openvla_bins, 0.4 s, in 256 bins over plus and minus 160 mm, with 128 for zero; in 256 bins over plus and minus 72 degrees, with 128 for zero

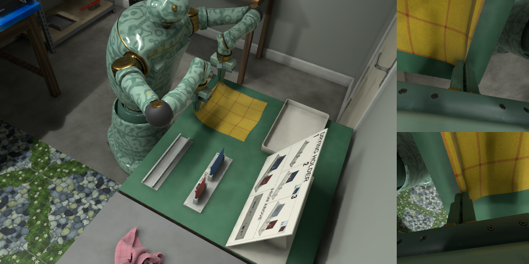R -8 -106 1421, -6 66 75, 87 41 -29, 2. L 106 -253 1560, -6 66 75, -87 -40 28, 2. Base. Camera 1042, 6 -66 -75

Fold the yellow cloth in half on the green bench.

170 122 87 128 128 128 0 169 123 87 128 128 128 0 128 128 128
